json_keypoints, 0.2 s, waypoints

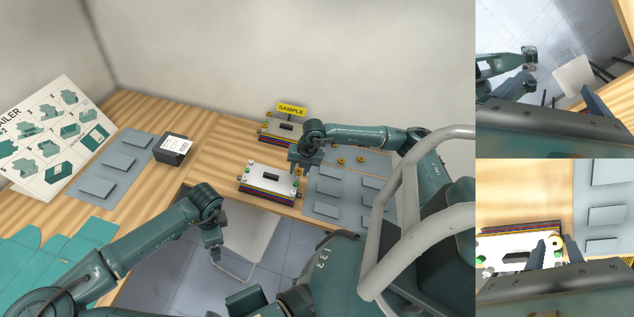R 451 -164 946, 0 0 -100, -57 -82 0, 38. L 320 221 998, 0 0 -100, 100 -10 0, 110. Base. Camera 67 263 1654, 58 -26 -77, -39 -92 2
{"right": {"points": [451.1, -163.8, 1065.7, 467.4, -139.7, 945.8, 434.6, -187.4, 945.7]}, "left": {"points": [319.6, 220.7, 1117.9, 384.7, 214.2, 998.1, 255.3, 226.9, 997.6]}, "base": [0.0, 0.0, 0.000]}

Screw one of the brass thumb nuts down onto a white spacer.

{"right": {"points": [451.1, -163.7, 1065.6, 453.7, -134.7, 945.6, 448.1, -192.4, 945.5]}, "base": [0.0, 0.1, 0.000]}
